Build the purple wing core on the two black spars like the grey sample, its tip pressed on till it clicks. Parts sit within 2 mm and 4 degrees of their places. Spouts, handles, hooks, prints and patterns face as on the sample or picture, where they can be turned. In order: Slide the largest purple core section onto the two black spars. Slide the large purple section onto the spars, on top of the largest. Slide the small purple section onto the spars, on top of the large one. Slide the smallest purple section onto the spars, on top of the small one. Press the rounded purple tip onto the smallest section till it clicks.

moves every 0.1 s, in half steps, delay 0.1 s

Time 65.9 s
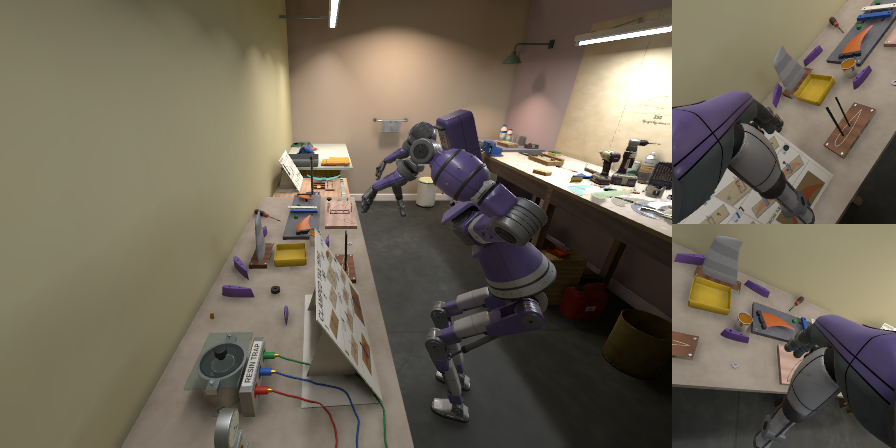C525 R563594562499600500408499540096t515488623i521606624m504606625r487607622e613570618 L542591467500600500592500460096t515512623i521394624m504394625r487393622e615578415

hold
R500496500 L500496500
R502484501e492496498 L502484501e487500494
R503470499e489486496 L503470499e480492490
R501458498e491474495 L501458498e482480490
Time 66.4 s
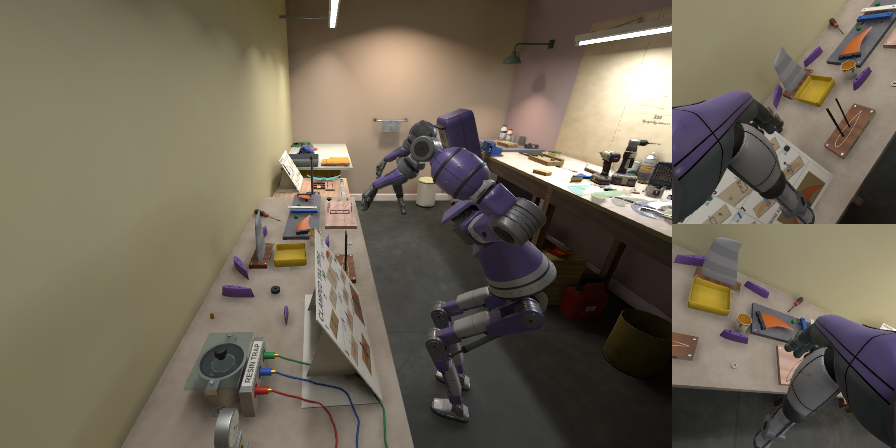C525 R564591562499600500408499540096t515488623i521606624m504606625r487607622e613570618 L542589468500600500592500460096t515512623i521394624m504394625r487393622e614578415

R500448500e496466492 L501448498500500500500e485468495
R502446501e498464493 L500446500e488462498
R500452500501500503500e500464494 L499452502e492462498
R500458500e501464496 L500458500e494464498
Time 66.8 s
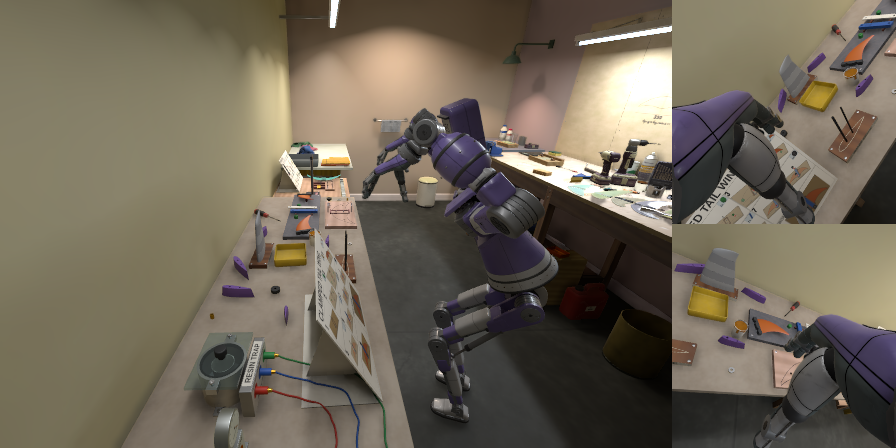C525 R564580561499600500408499540096t515488623i521606624m504606625r487607622e612563616 L542578467499600500592501460096t515512623i521394624m504394625r487393622e610571414

R500460500e501464496 L500460500e497466497
R500458500e501464496 L500458500e497464497
R500460500e501464496 L500460500499500502500e497464497
R500460500e503462497 L500460500e497464497
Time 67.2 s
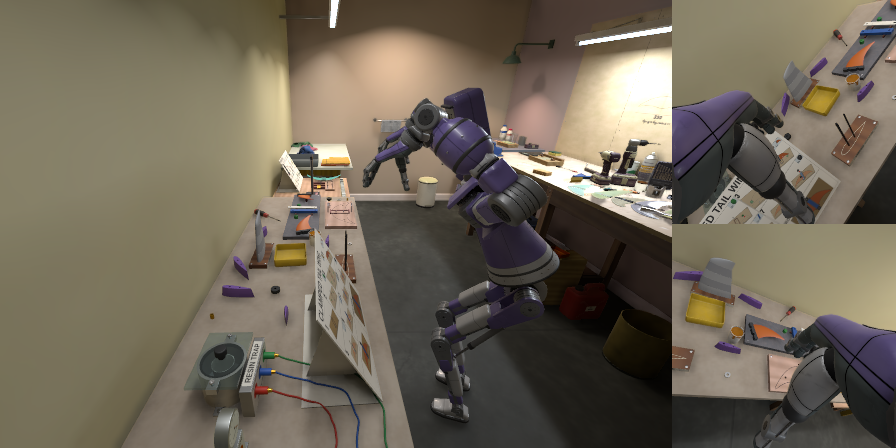C525 R564571561498600501409498540096t515488623i521606624m504606625r487607622e612555615 L542569467499600500592501460096t515512623i521394624m504394625r487393622e609563414

R500460500e503462497 L500460500e497462497
R500456500e503462497 L500458500e496460499
R498460499e503462497 L499460502e494460498
R498472499499500497500e504468501 L497472501501500498500e493466496
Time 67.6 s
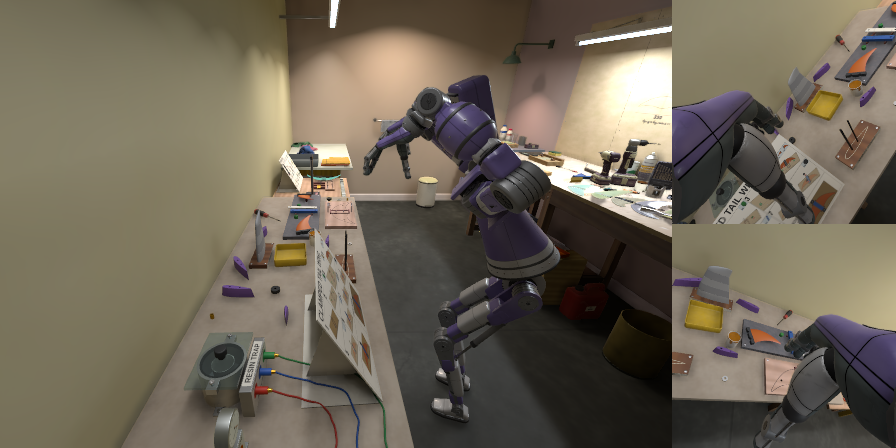C525 R564562561498600501409498540096t515488623i521606624m504606625r487607622e613547615 L542560467499600500592501460096t515512623i521394624m504394625r487393622e609555413

R497488501e501480503 L497486501e492480493
Re499496504 L496496501e492494498
R497502501 L497502501e496502501
L500500500500500500500e497502501
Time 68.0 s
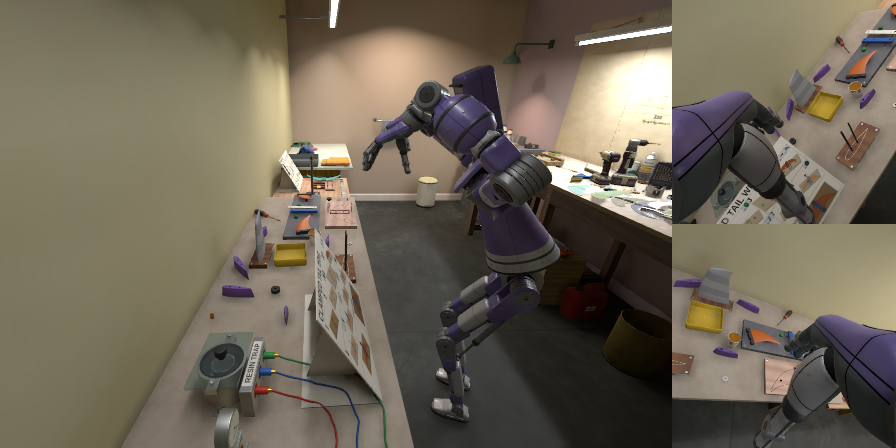C525 R563560562499600500409500540096t515488623i521606624m504606625r487607622e613543615 L542558468500600500592500460096t515512623i521394624m504394625r487393622e607550412

L503496499
hold
R500500500
Ri501500500r500494501
Ri502500500m501500500r500467498
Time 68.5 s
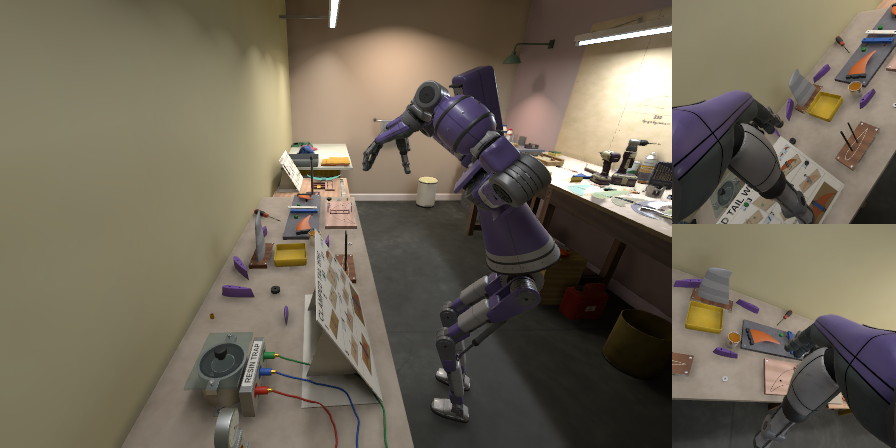C525 R563560562499600500409499540096t515488623i521606624m504606625r487607622e613543615 L542558468500600500592500460096t515512623i521394624m504394625r487393622e607550412

Rm502500500r502438474
Ri502500500m502500500r502445453
Rr504471450
Rr501494470
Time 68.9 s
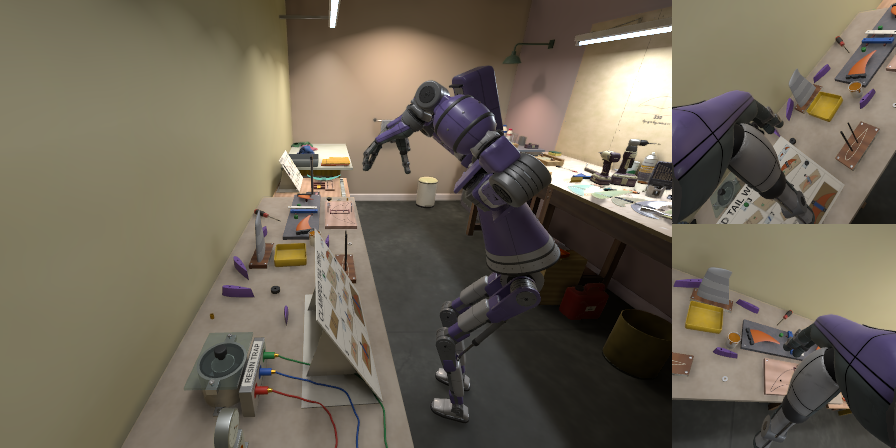C525 R563560562499600500409499540096t515488623i524605624m506606625r490542587e613543615 L542558467500600500592500460096t515512623i521394624m504394625r487393622e607550412

hold
Rr500500496
B501500502
B504500508
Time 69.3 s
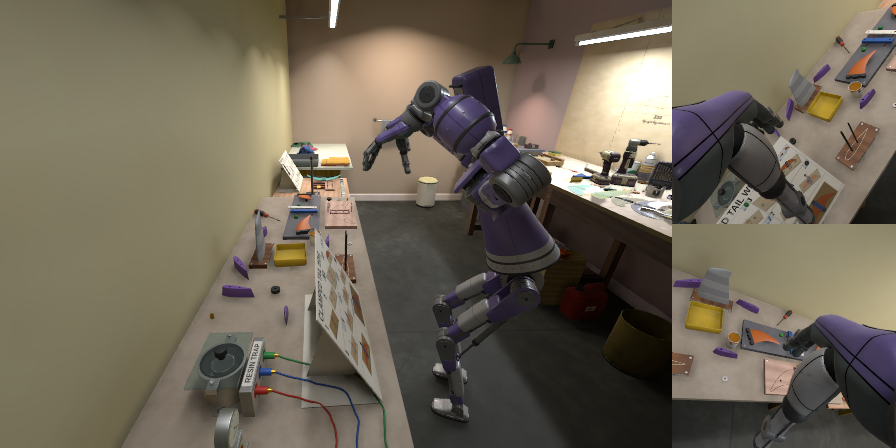C525 R563560562499600500409499540096t515488623i524605624m506606625r490540567e613543615 L542557467500600500592500460096t515512623i521394624m504394625r487393622e607550412

B510500518
B516500530
B521501540
B526501549
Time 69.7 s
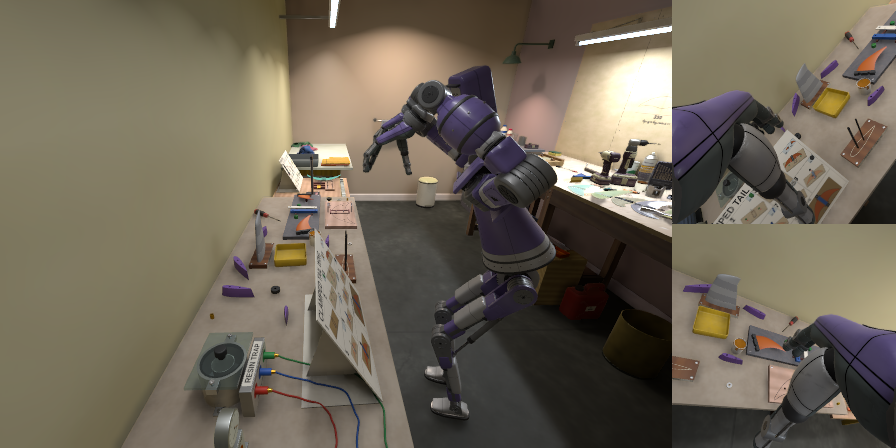C525 R557559557499600500406499534096t515488623i524605624m506606625r490541566e605543614 L541557462500600500594500466096t515512623i521394624m504394625r487393622e609550411

B529501556
B534501564
B537502571
B539503574
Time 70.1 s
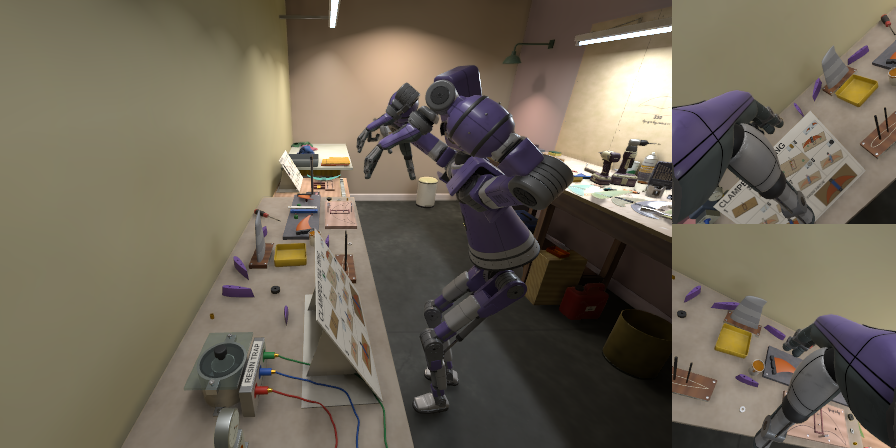C525 R542559545499600500402499520096t515488623i524605624m506606625r490541566e578543608 L541557449499600500598501481096t515512623i521394624m504394625r487393622e616551409

B541503578
B541503579
B542503582
B542503581
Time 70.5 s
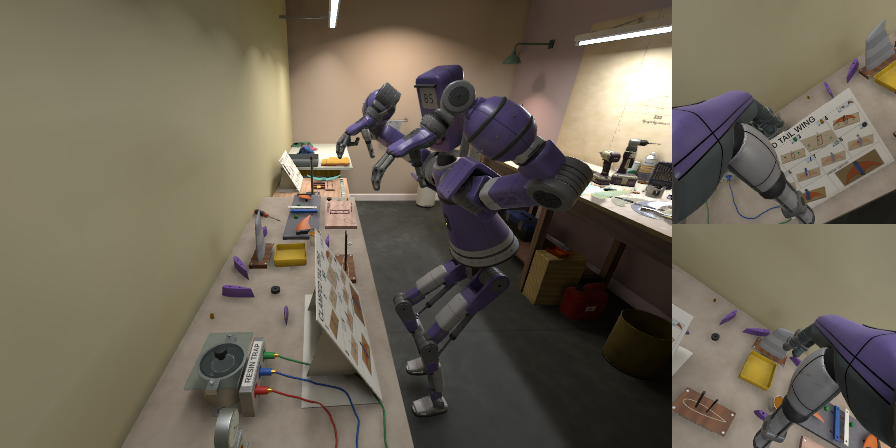C525 R520560519499600500400499494096t515488623i524605624m506606625r490541566e544543592 L544557426500600500600500507096t515512623i521394624m504394625r487393622e626551406

B541502578
B539502575
B537502571
B533502562
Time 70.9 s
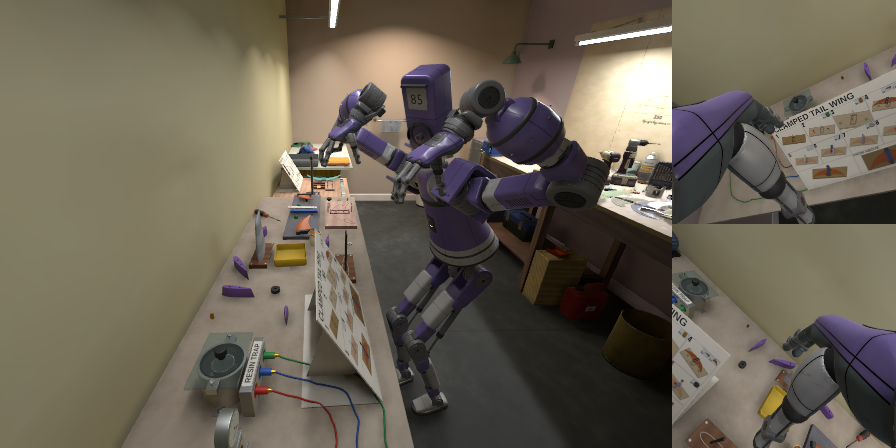C525 R507560492499600500404499471096t515488623i524605624m506606625r490541566e513543568 L552557407500600500596500529096t515512623i521394624m504394625r487393622e636551407

B529501555
B524501547
B520501539
B515500529
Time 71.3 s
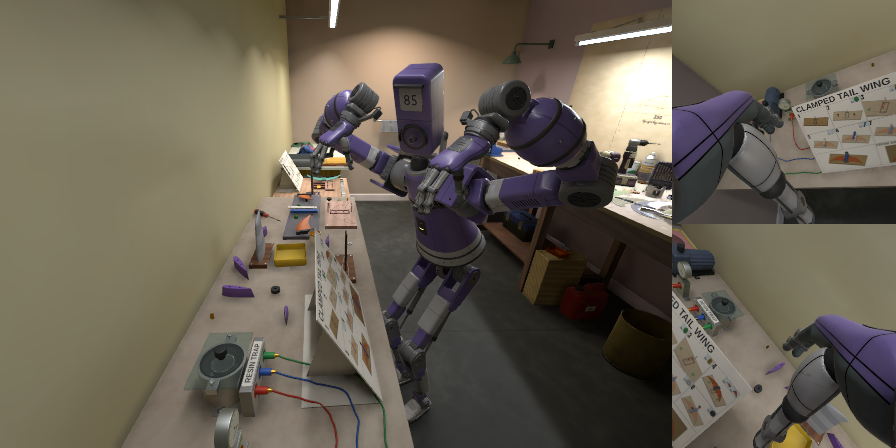C525 R502560472500600500410499456096t515488623i524605624m506606625r490541566e495543547 L560557395500600500590500544096t515512623i521394624m504394625r487393622e643551409

B509500518
B504500508
hold
hold
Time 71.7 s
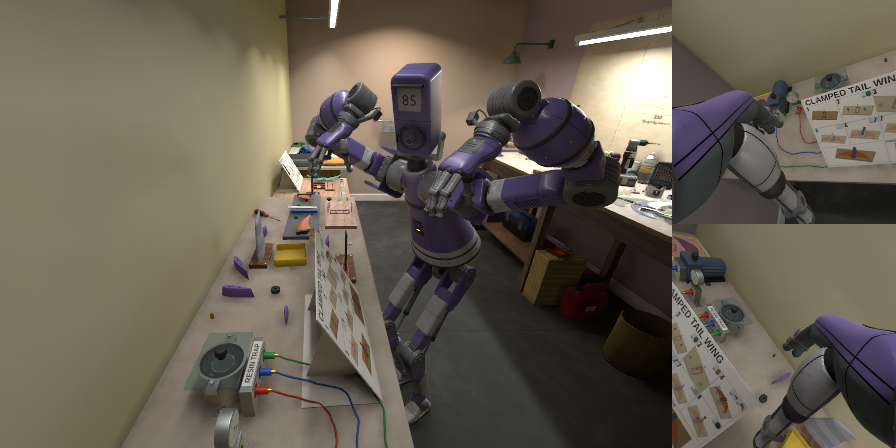C525 R501560466499600500412499452096t515488623i524605624m506606625r490541566e489543538 L562557392500600500588500548096t515512623i521394624m504394625r487393622e646550410

hold
hold
R476522509504498501500t500502501i500495501m500498500e496500526
R452546520505498504500t500507501i500489501m500492500e492502552
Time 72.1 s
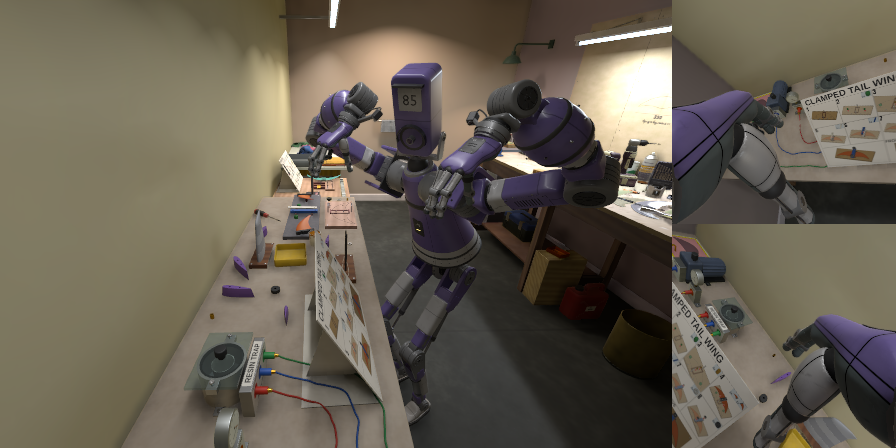C525 R501560467499600500412499452096t515488623i524605624m506606625r490541566e490543539 L563557392500600500588500548096t515512623i521394624m504394625r487393622e646550410

R435562528507498504500t500511501i500486501m500488500e492502567
R427572532509498505500t500513501i500488500m500488500e492510560
R423578532511496506500t500512500i500489500m500488500e483532553
R423580532511496506500t500512500i500489500m500488500e478548543
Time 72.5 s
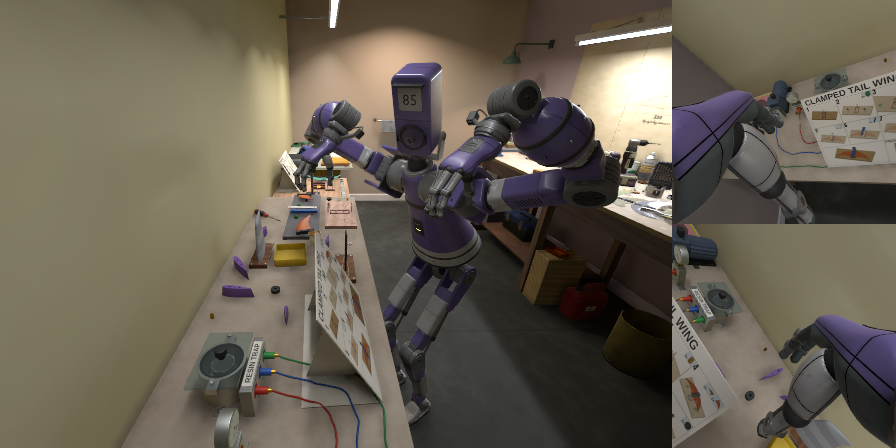C525 R489572472496600505413499451079t515499624i524591626m506595625r490541566e488544551 L563557392500600500588500548096t515512623i521394624m504394625r487393622e646550410

R425576531509496505500t500512500i500489500m500488500e480550538
R425578531509496505500t500512500i500488500m500488500e484546537
R423580532510498507500t500511500i500495500m500489500
R425576531510498507500t500508500i500496500m500495500
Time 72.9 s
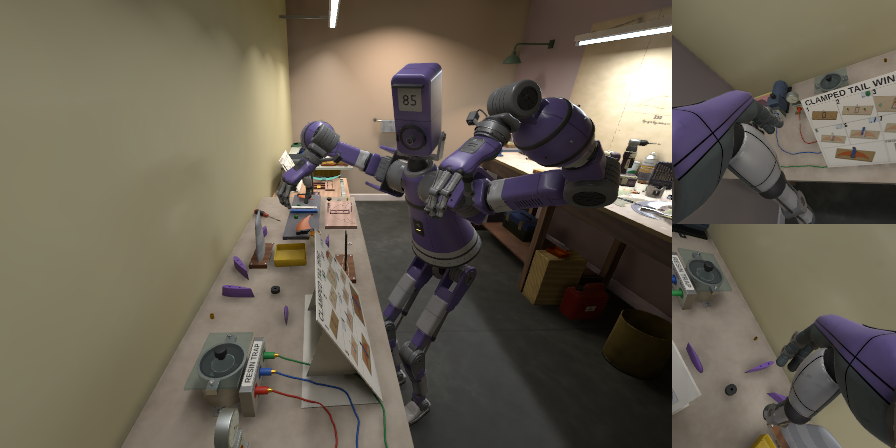C525 R470591480492599513415500448046t515515625i524575626m506578625r490541566e483554559 L563557392500600500588500548096t515512623i521394624m504394625r487393622e646550410

R425578531508496507500t500502500m500496500
R425578533508496507500t500499500i500498500m500499500
R425576531508496507500t500504499i500496499m500496499r500500499
R425578531511496506500t500502500i500499500m500499500r500499500
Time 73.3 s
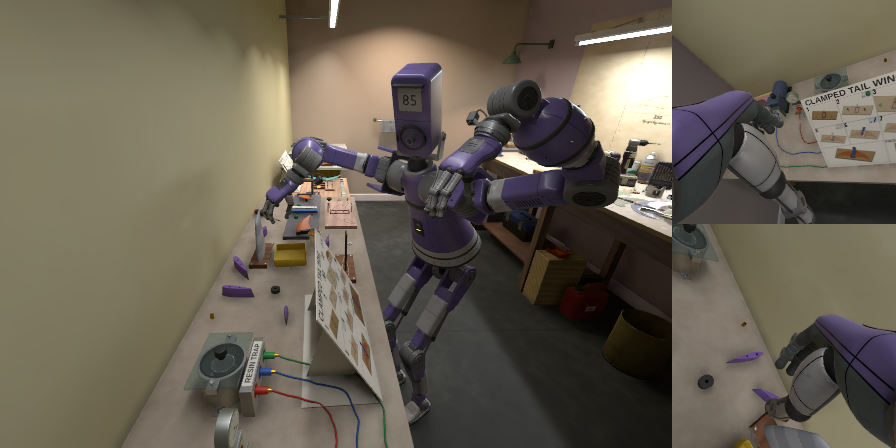C525 R453607487487597520416500446038t515519625i524572626m506573625r490541566e481564566 L563557392500600500588500548096t515512623i521394624m504394625r487393622e646550410

R427578532510498507500
R427578532508498507500r500500501
R428578530508496507500i500501500
R428578530508496507500
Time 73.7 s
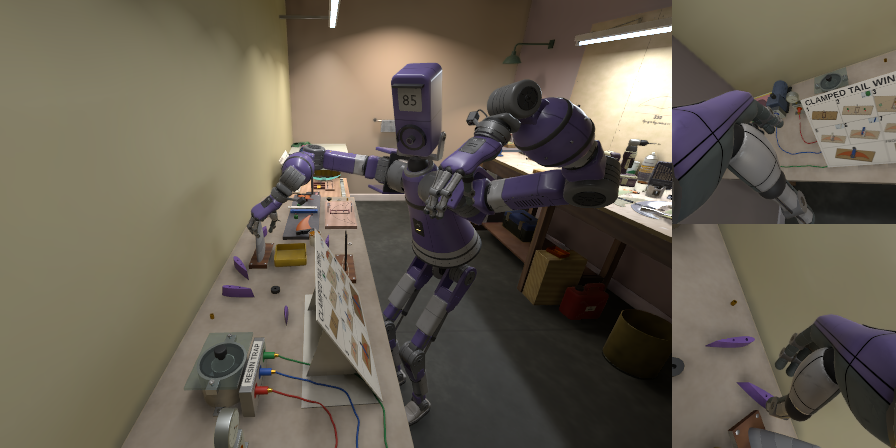C525 R437624494482595527417501444035t515521625i524572626m506572625r490540566e480572569 L563557392500600500588500548096t515512623i521394624m504394625r487393622e646550410

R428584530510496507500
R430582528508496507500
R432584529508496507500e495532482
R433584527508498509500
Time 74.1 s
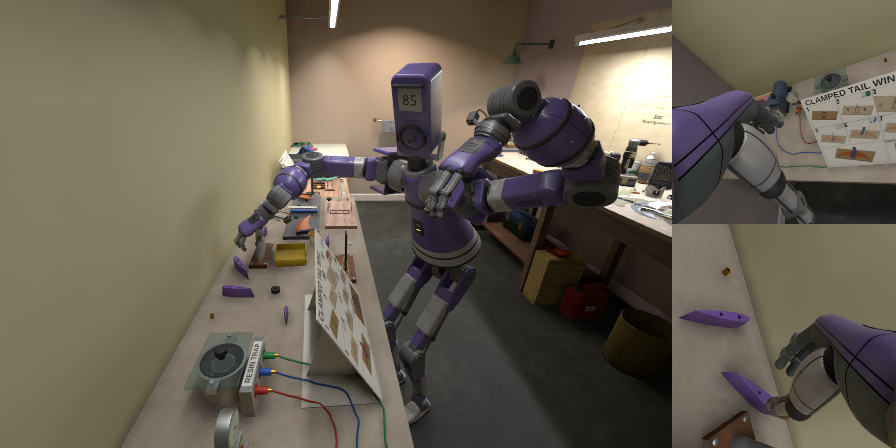C525 R421642500477592533419501442035t515521625i524572626m506572625r490540567e480580568 L563557392500600500588500548096t515512623i521394624m504394625r487393622e646550410

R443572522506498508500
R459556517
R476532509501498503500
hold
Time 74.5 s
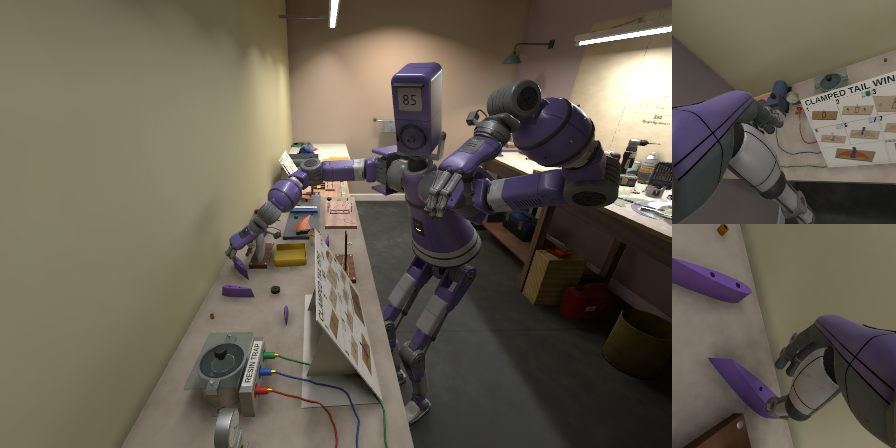C525 R410656505473589537420500440035t515521625i524572626m506572625r490540567e479587563 L562557392500600500588500548096t515512623i521394624m504394625r487393622e646550410

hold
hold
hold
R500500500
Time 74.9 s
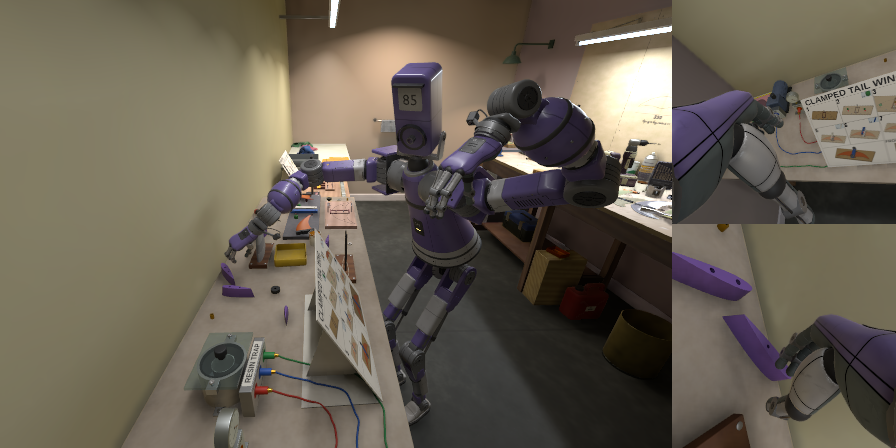C525 R410656505473589537420500440035t515521625i524572626m506572625r490540567e479588563 L563557392500600500588500548096t515512623i521394624m504394625r487393622e646550410

R499500497
R490500486
R482500471
R473500458498502499500
R469504452
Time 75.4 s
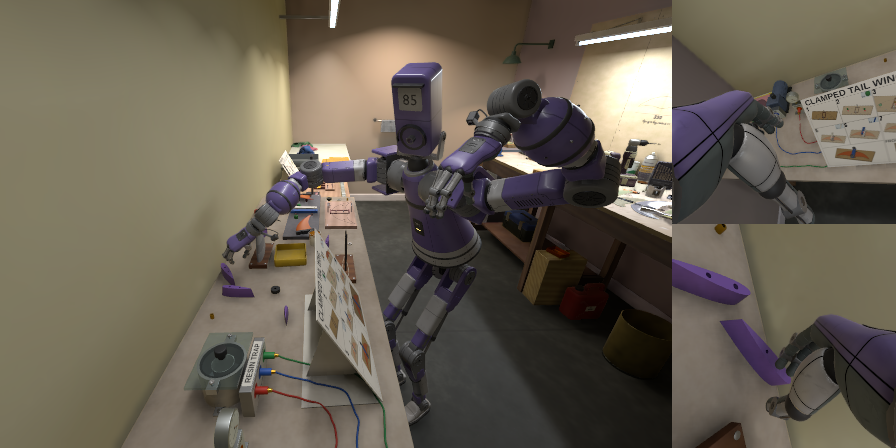C525 R409656503473589537420500440035t515521625i524572626m506572625r490540567e479588559 L563557392500600500588500548096t515512623i521394624m504394625r487393622e646550410

R473522460
R481538473
R490546486
R497540495
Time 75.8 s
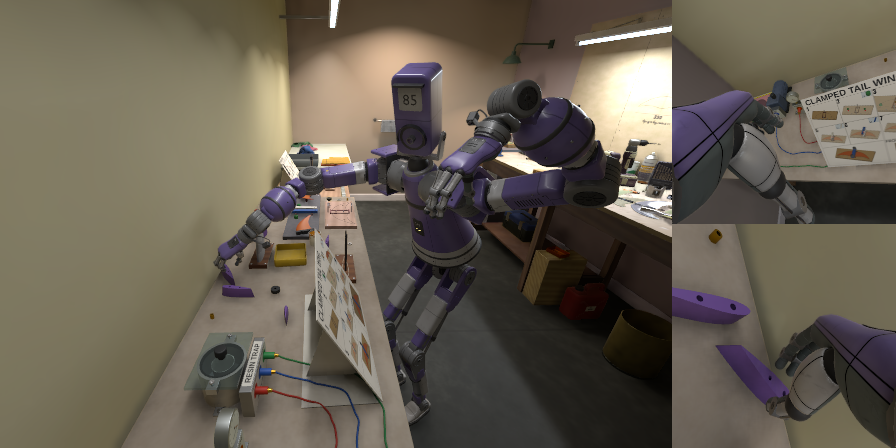C525 R403661494474589536419500441035t515521625i524572626m506572625r490540567e479593546 L563557392500600500588500548096t515512623i521394624m504394625r487393622e646550410

R500530500
R500520500
hold
R500502500
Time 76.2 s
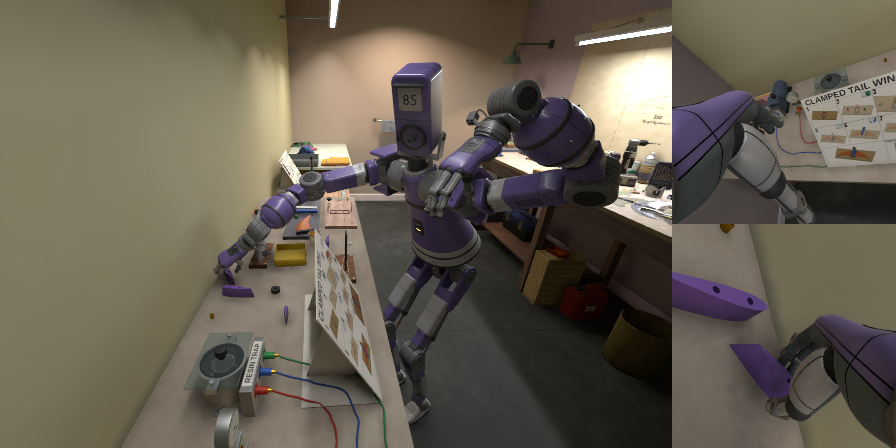C525 R402667493473589536419500441035t515521625i524572626m506572625r490540567e480597543 L563557392500600500588500548096t515512623i521394624m504394625r487393622e646550410

hold
hold
R499500496
R496500492502500501500
hold
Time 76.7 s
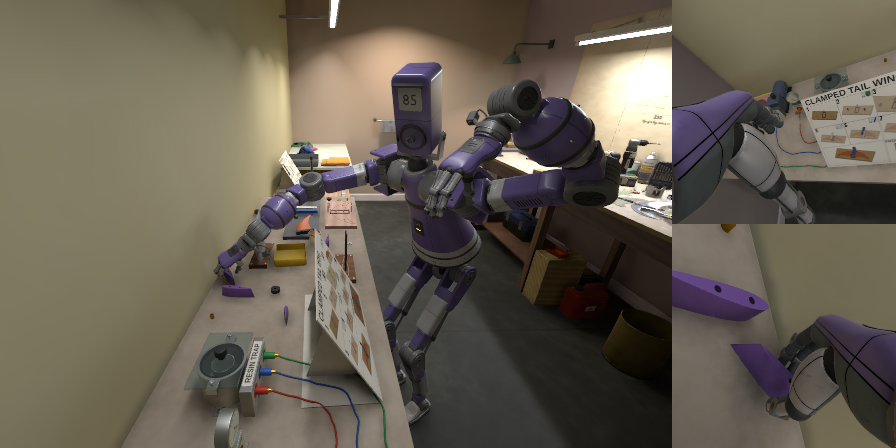C525 R402668493473589536419500441035t515521625i524572626m506572625r490540567e480597543 L563557392500600500588500548096t515512623i521394624m504394625r487393622e646550410

hold
hold
hold
Rt500503500i500497500m500497500
Rt500506500i500494500m500495500
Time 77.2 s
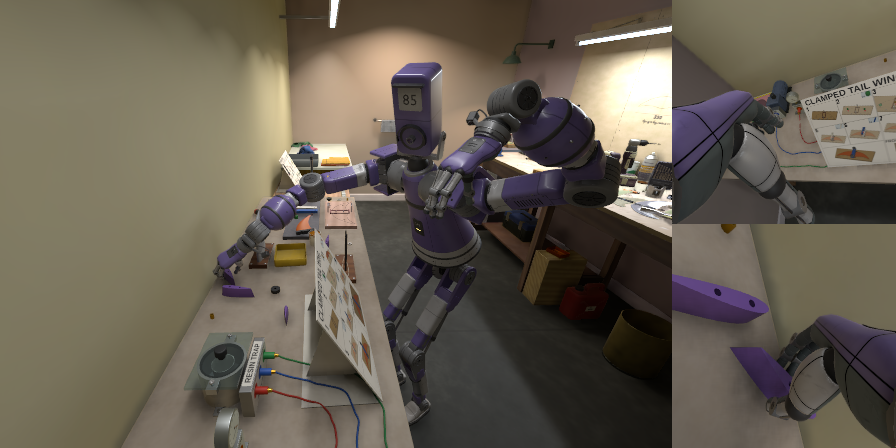C525 R402668492473589537419500441035t515521625i524572626m506572625r490540567e480597541 L563557392500600500588500548096t515512623i521394624m504394625r487393622e646550410

Rm500495500
Rt500505500i500494500m500495500
Rt500505500i500494500m500495500
Rt500505500i500494500m500495500
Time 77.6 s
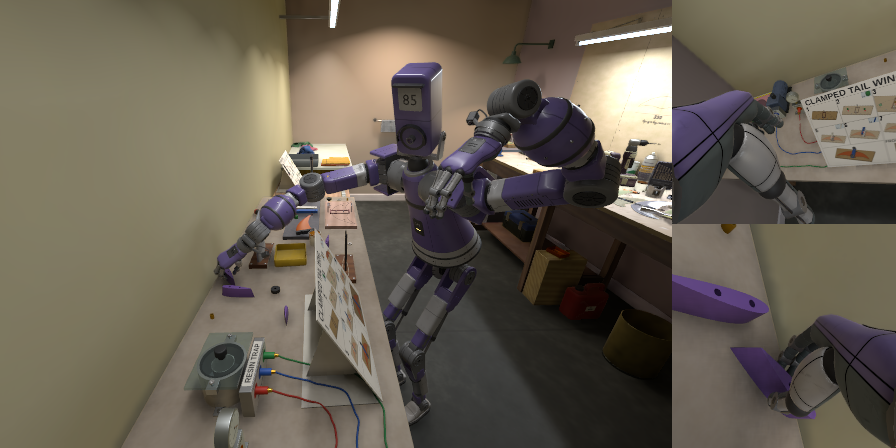C525 R402668492473589537419500441022t515528625i524565626m506566625r490540567e480597541 L563557392500600500588500548096t515512623i521394624m504394625r487393622e646550410

Rt500504500i500494500m500495500
Ri500494500m500497500
Rt500505499i499497499m500498499r500500499
Rt501515495i498494497m500494497r500500497
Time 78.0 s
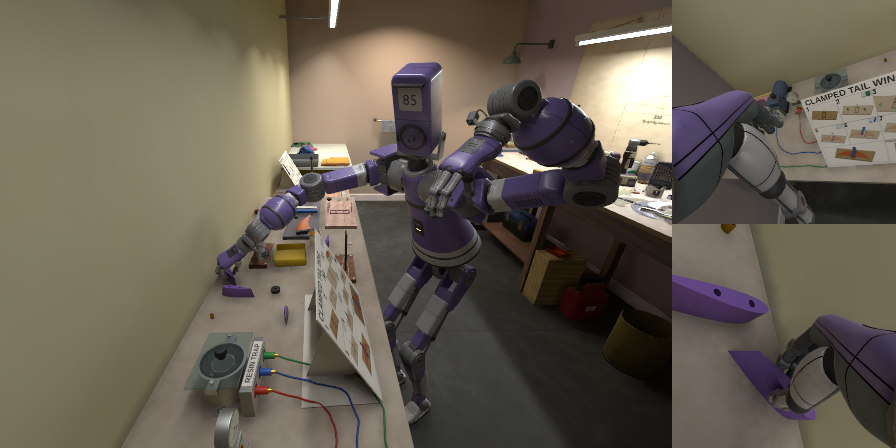C525 R402667492473589537419500441016t515530625i524559626m506562626r490540567e480597541 L563557392500600500588500548096t515512623i521394624m504394625r487393622e646550410

Rt502524491i498491496m500491495
Rt503525490i498489496m500489495r500500497
R500496500i498487496m499488495r500500497
R502472501t502523491r500500497
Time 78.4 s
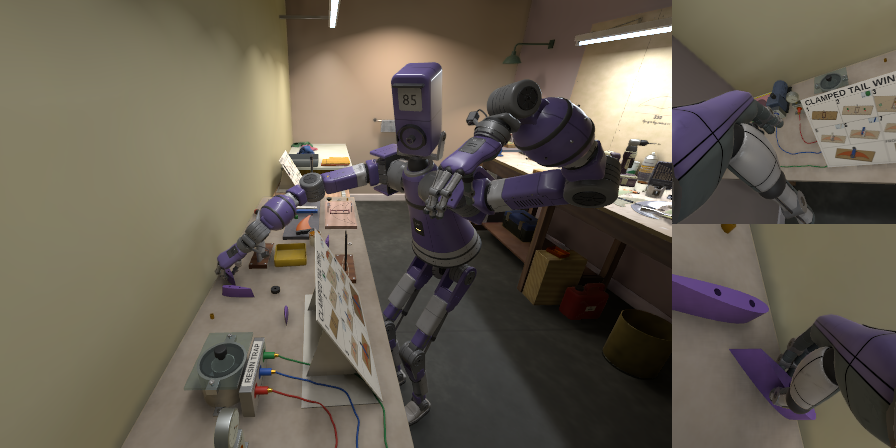C525 R402668492473589537419500441013t516533624i524560626m507562625r490540563e480597541 L563557392500600500588500548096t515512623i521394624m504394625r487393622e646550410

R506444500500498500500i498487495r500500497
R520420502500490500500r500500497
R536412505500482500500
R552416508500476500500r500501497
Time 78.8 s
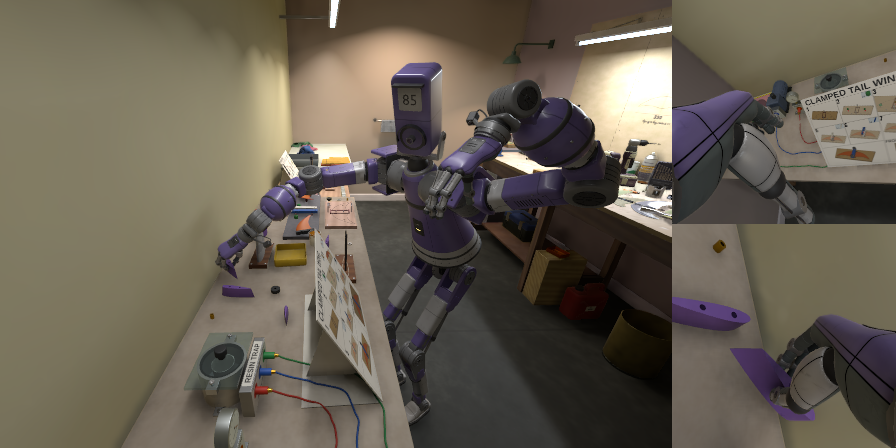C525 R405655492471589535422500437012t515533624i524560625m506561625r490540559e479591547 L562557392500600500588500548096t515512623i521394624m504394625r487393622e646550410

R567430506500472500500
R583448509501470498500
R593466510501470498500r500501499
R599492512501470498500
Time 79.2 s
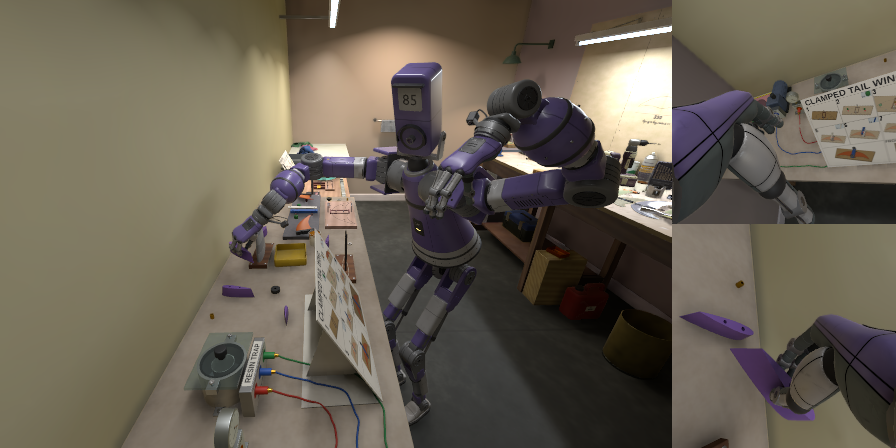C525 R419641494464589529437499422012t515533624i524560625m506561625r490541557e479581565 L563557392500600500588500548096t515512623i521394624m504394625r487393622e646550410

R593518510501470498500
R579550510501470498500
R560572508501472498500
R536568505499480497500
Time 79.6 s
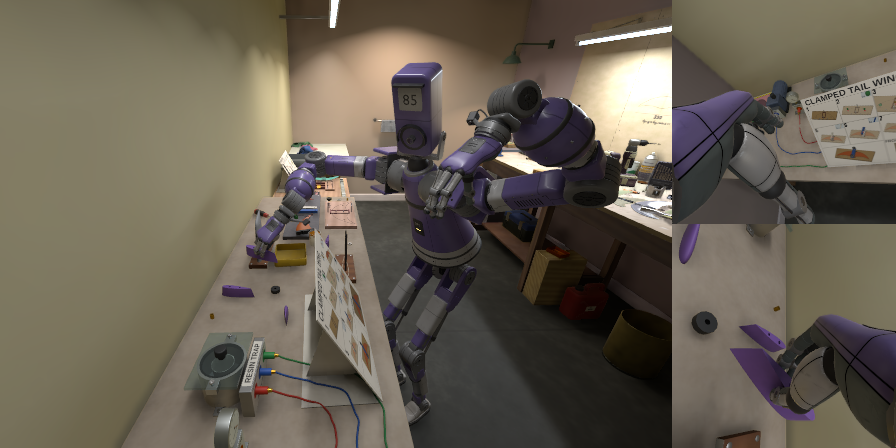C525 R436645496459589521453500412012t515533624i524560625m506561625r490542556e483582578 L563557392500600500588500548096t515512623i521394624m504394625r487393622e646550410

R520550502498488499500e503516505
R508532500
R504518499500498500500
R502508501
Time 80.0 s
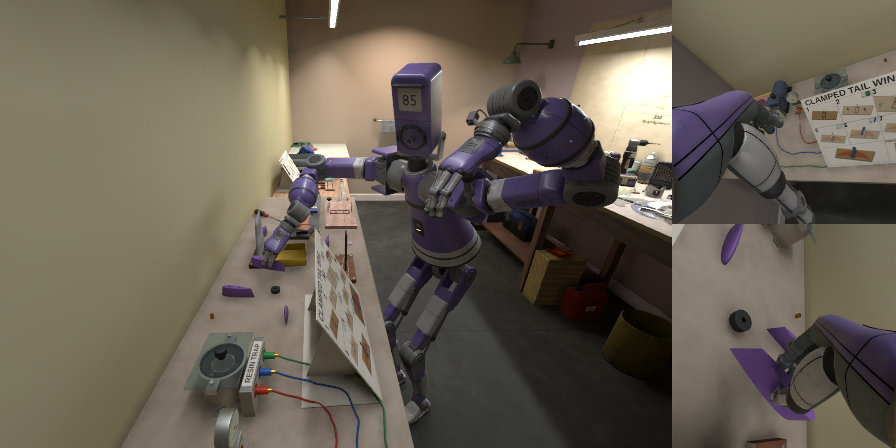C525 R441657496457589516462499407012t515533624i524560625m506561625r490542556e483586580 L563557392500600500588500548096t515512623i521394624m504394625r487393622e646550410

hold
R500502500
hold
R500500500
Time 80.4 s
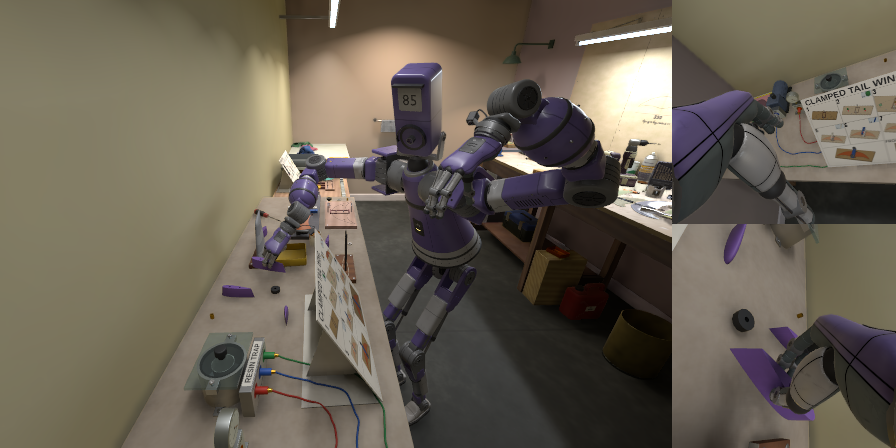C525 R441658496458589516463499407012t515533624i524560625m506561625r490542556e483587580 L563557392500600500588500548096t515512623i521394624m504394625r487393622e646550410

hold
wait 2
R500514500499498502500
R502530501
R502540501499500504500
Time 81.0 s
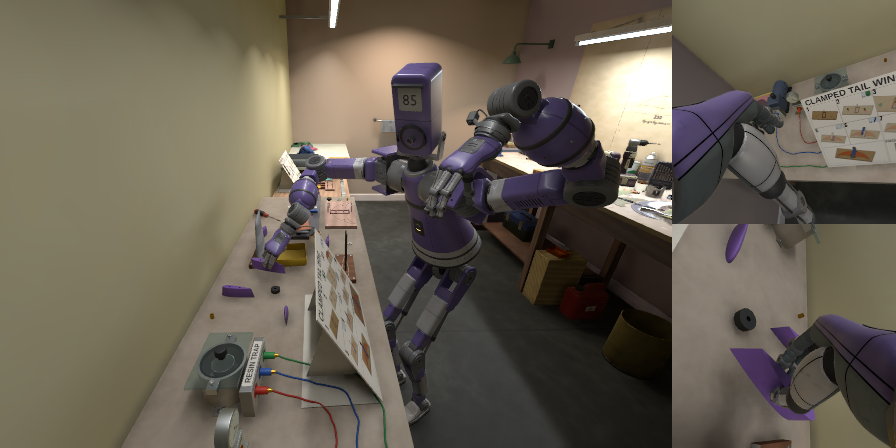C525 R441660496457589516463499407012t515533624i524560625m506561625r490542556e484588580 L563557392500600500588500548096t515512623i521394624m504394625r487393622e646550410

R501538498499500504500
R503532499
R501520498
R500510500
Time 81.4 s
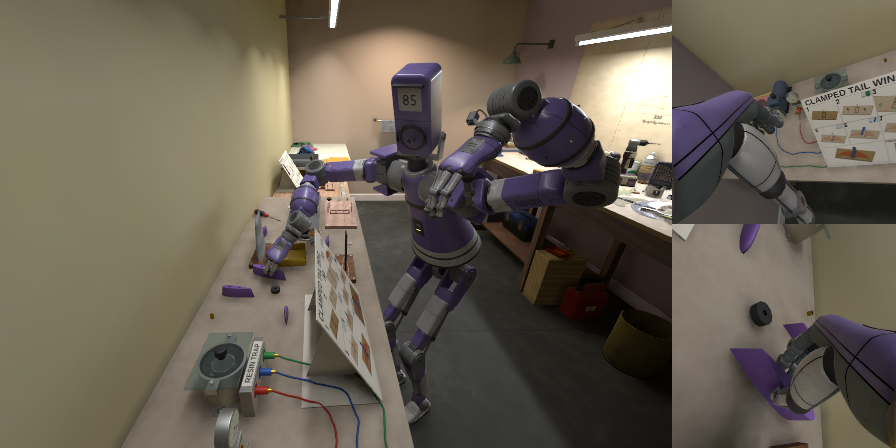C525 R441667496455588515463498407012t515533624i524560625m506561625r490542556e484592579 L563557392500600500588500548096t515512623i521394624m504394625r487393622e646550410

R500502500
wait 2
Rt501512497i499494498m500494498
Rt501500500i500500501m500499500
Rt500499500i500501500m500501500
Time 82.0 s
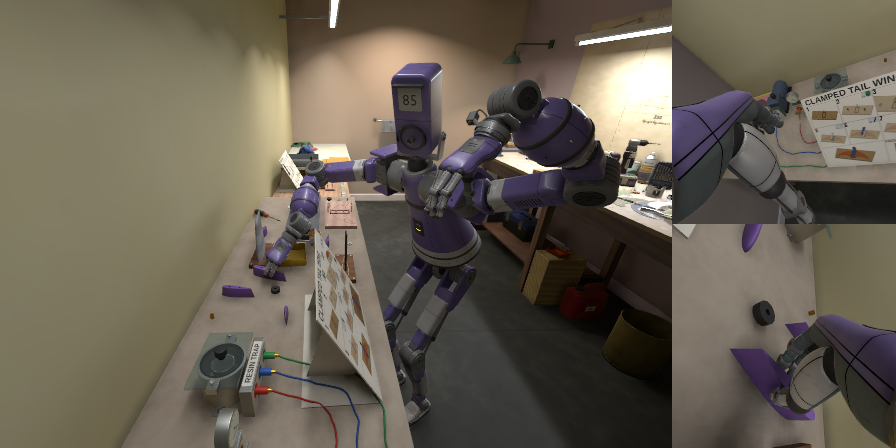C525 R441668496455588515463498407013t515532624i524560625m506562626r490542556e484593578 L563557392500600500588500548096t515512623i521394624m504394625r487393622e646550410

Rt500499500i500502500m500502500
Rt500499499i500502499m500502499
Rt500498500i500503500m500503500
Rt500492500i500509500m500508500r500499504
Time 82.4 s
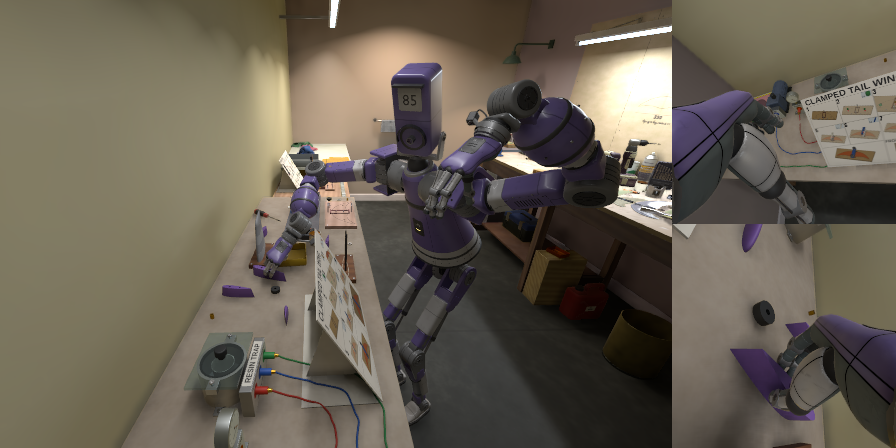C525 R442668496455588515463498407018t515530624i524562625m506564625r490542556e484593578 L563557392500600500588500548096t515512623i521394624m504394625r487393622e646550410

Rt500492500i500509500m500508500r500499505
Rr500499505
Rr500499506
hold
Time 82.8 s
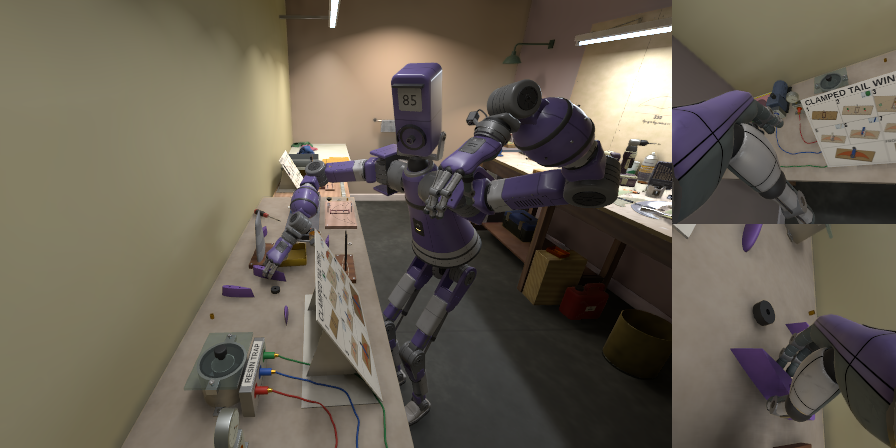C525 R441668496455588515463498407034t515522624i524571625m506572625r490541561e484593578 L563557392500600500588500548096t515512623i521394624m504394625r487393622e646550410

hold
R500482500
R500448500r500500501
R500426500498506499500
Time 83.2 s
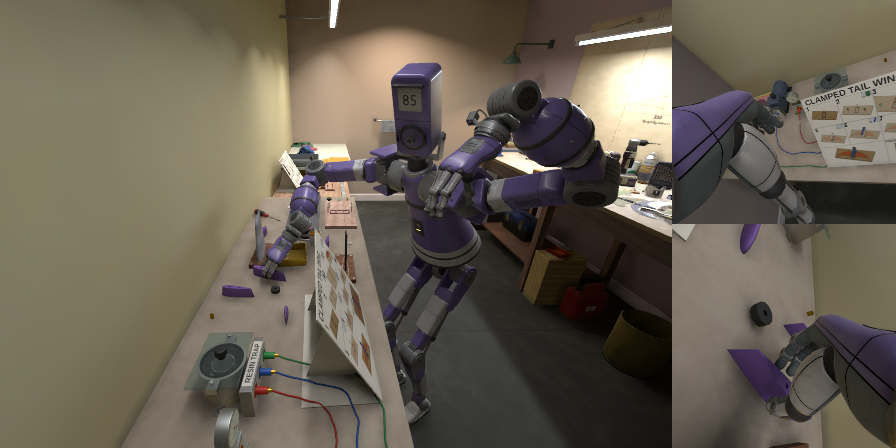C525 R442667496455588515463498407035t515522624i524572625m506572625r490540565e484592579 L563557392500600500588500548096t515512623i521394624m504394625r487393622e646550410

R501428498499514497500
R498448499498522493500
R497472497497532491500
R497492497495538490500
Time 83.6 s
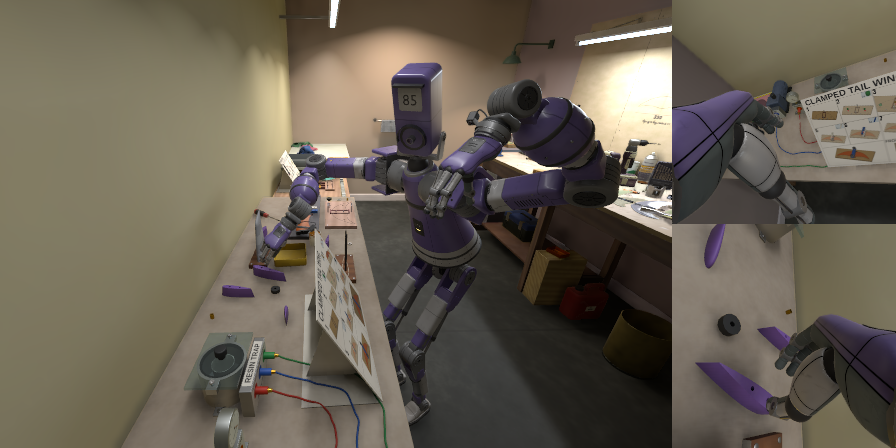C525 R442652496460590519452497412035t515522624i524572625m506572625r490540566e484586580 L563557392500600500588500548096t515512623i521394624m504394625r487393622e646550410

R497496497494540492500
R498498499492540491500e491498474
R498498499492540491500
R496498501492540493500
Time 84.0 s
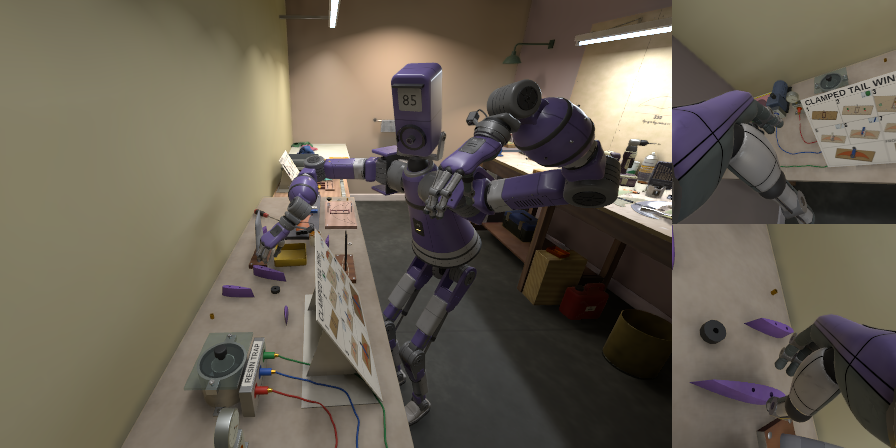C525 R442651496473593524428498430035t515522624i524572625m506572625r490540566e482586575 L563557392500600500588500548096t515512623i521394624m504394625r487393622e646550410

R496496499492540493500
R498498499492540493500
R498498499491540495500
R497498501490540497500
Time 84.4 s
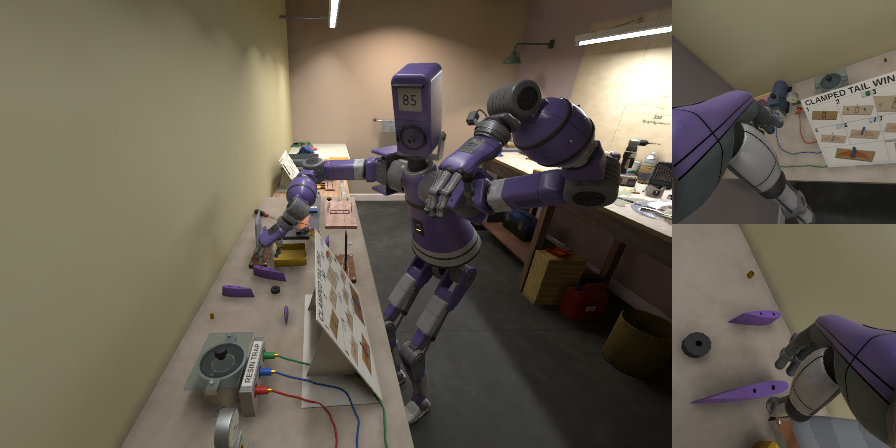C525 R441651496486596524411498455035t515522624i524572625m506572625r490540566e480587570 L563557392500600500588500548096t515512623i521394624m504394625r487393622e646550410

R497496501490540497500
R497498501489540496500
R500498500489538496500
R499498502490538499500
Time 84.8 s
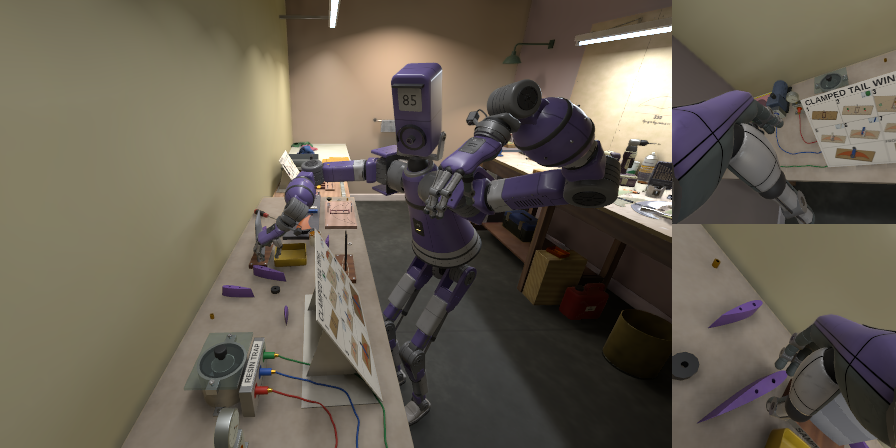C525 R441650496494598520402498480035t515522624i524572625m506572625r490540566e480589566 L563557392500600500588500548096t515512623i521394624m504394625r487393622e646550410

R499496502490540499500
R499498502489540501500
R499498502489540501500
R497500501489540501500
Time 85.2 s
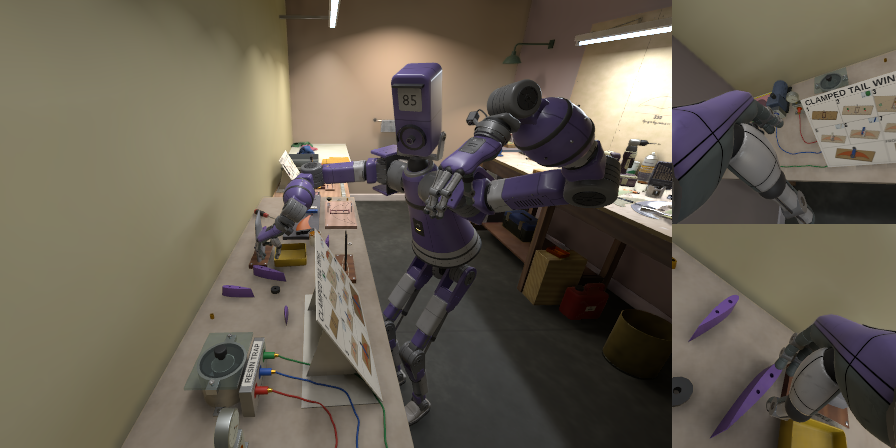C525 R441650496500599511401498513035t515522624i524572625m506572625r490540566e479590562 L563557392500600500588500548096t515512623i521394624m504394625r487393622e646550410

R499500504489540503500
R499502504490540505500
R499502502490538505500
R502504501490540505500
